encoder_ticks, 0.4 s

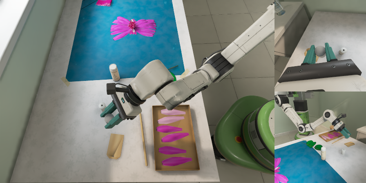R joints -69 38 -15 87 -2 -75 -166, 555 689 116, 26 73 -63, 94 -33 0, 33. Torso joints 309. Camera 337 729 651, 36 -30 -88, -71 -70 -5
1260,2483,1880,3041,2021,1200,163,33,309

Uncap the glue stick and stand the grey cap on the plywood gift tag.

1278,2504,1771,2940,2071,1299,199,28,309
